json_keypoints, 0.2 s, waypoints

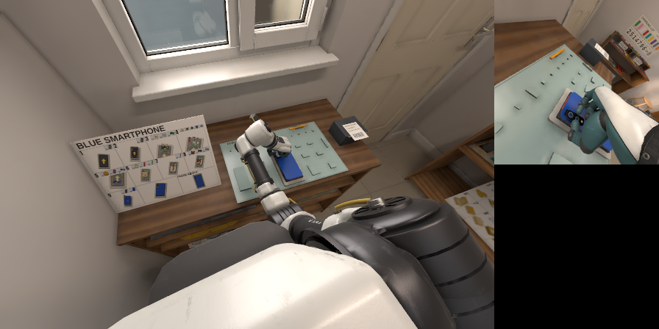R 440 -343 51, 0 0 -100, -5 -100 0, 5, tips 18 32 106, 18 60 107, 6 45 64, -10 42 57, -22 41 52. Base. Camera 65 -31 708, 49 -21 -85, -39 -92 1
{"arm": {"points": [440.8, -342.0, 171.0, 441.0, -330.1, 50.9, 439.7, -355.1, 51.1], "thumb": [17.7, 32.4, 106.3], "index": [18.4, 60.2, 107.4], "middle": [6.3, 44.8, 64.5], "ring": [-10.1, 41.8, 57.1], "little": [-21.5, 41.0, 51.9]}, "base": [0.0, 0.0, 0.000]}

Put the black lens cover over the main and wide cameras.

{"arm": {"points": [439.6, -345.5, 167.2, 440.3, -335.9, 47.2, 437.8, -355.8, 47.2], "thumb": [17.5, 34.9, 104.8], "index": [19.0, 56.5, 105.8], "middle": [6.3, 44.9, 64.5], "ring": [-10.5, 41.3, 57.6], "little": [-20.7, 40.1, 52.5]}, "base": [0.0, -0.1, 0.000]}
